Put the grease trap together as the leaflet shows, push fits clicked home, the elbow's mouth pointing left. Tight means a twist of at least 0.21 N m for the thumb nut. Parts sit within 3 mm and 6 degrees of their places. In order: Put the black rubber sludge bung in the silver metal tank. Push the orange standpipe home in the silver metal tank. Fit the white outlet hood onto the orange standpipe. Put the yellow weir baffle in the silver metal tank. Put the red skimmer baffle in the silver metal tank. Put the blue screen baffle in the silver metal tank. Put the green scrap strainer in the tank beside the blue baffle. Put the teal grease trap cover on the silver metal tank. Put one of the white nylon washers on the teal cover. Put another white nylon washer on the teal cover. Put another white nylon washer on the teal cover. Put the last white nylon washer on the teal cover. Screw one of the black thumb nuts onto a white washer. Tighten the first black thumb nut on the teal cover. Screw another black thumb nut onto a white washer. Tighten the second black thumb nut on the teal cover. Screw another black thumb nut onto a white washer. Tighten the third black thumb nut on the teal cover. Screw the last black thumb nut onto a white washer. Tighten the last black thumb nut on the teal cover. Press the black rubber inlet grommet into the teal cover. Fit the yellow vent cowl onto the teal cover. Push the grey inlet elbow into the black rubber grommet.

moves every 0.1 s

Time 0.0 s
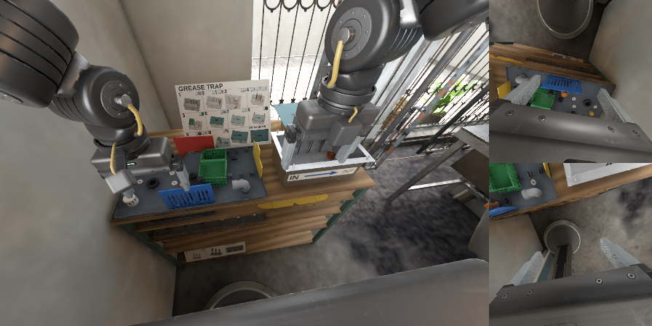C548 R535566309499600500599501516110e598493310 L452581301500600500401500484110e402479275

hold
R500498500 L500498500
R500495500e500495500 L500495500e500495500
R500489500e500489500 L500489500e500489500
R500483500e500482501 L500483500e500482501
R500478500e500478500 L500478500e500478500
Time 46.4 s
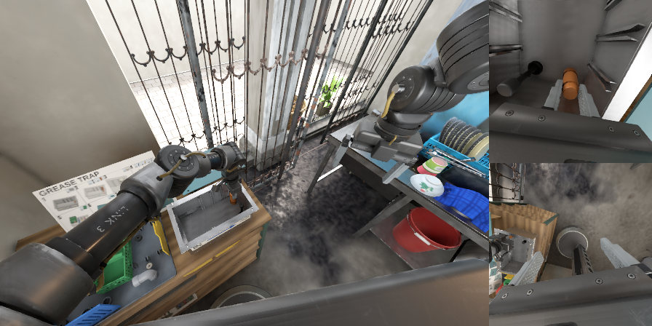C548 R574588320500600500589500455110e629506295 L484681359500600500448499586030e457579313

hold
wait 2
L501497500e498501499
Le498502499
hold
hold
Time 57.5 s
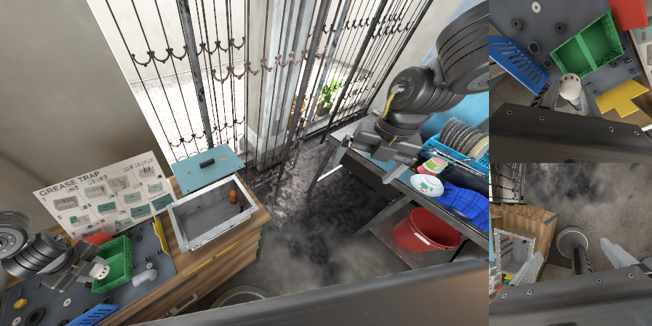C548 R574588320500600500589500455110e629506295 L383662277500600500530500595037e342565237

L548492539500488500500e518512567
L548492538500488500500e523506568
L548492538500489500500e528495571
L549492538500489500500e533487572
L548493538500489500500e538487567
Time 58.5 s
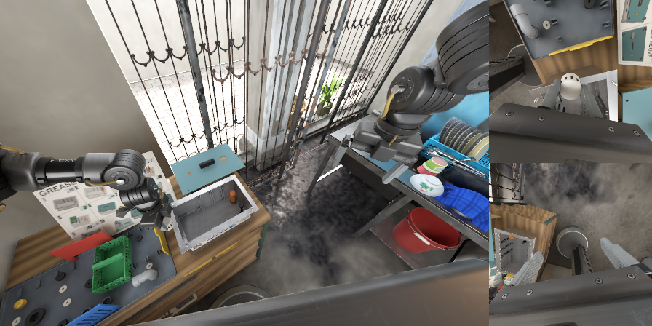C548 R574588320500600500589500455110e629506295 L429656314500600500492500600037e374561297

L548495538500489499500e551491536
L549496539500488500500e552489533
L548496538501489500500e551491528
L549497538501489500500
L547497538500489500500
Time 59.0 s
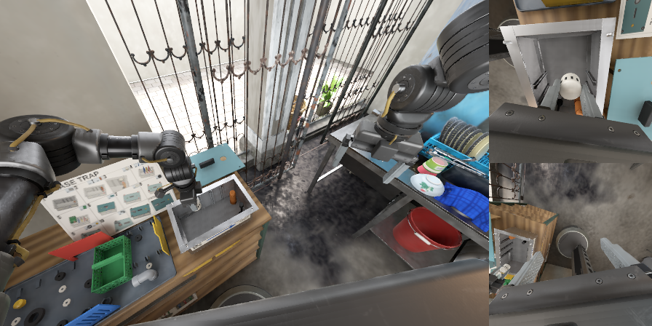C548 R574587320500600500589500455110e629505295 L452653333500600500473500596037e399558312

L548498539500488500500
L548498539500488499500
L548499538501488500500
L547501537501489500500
L544511535501490500500
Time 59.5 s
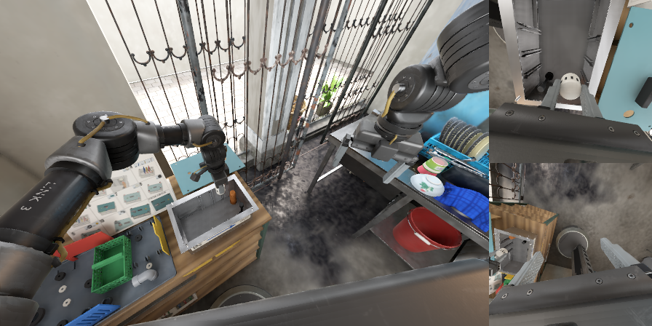C548 R574587320500600500589500455110e629505295 L475653352500600499455501589037e427561319

L538522530501491500500
L526531521501494500500
L514534512501497500500
L503529505
L499521501
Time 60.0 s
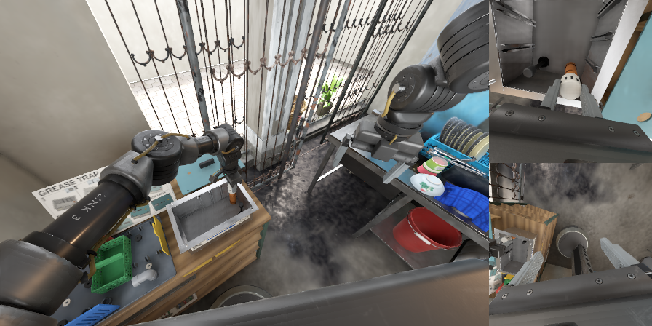C548 R574587320500600500589500455110e629505295 L484667359500600499448501586037e449571317

L499511500
hold
hold
hold
L499502500
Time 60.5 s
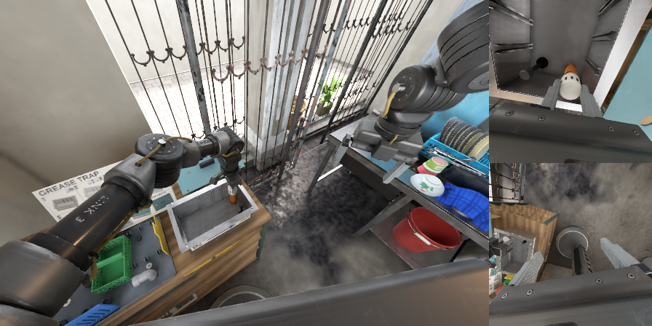C548 R574587320500600500589500455110e629505295 L484669359500600500448500586037e450573316

L498505500
L499508500500499500500
L500507500
hold
L500502500
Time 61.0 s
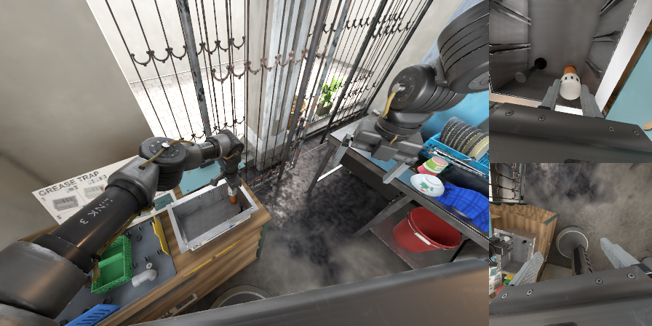C548 R574587320500600500589500455110e629505295 L484671359500600500448500585037e451575315

hold
hold
hold
L500500500
L500503500
L500505499
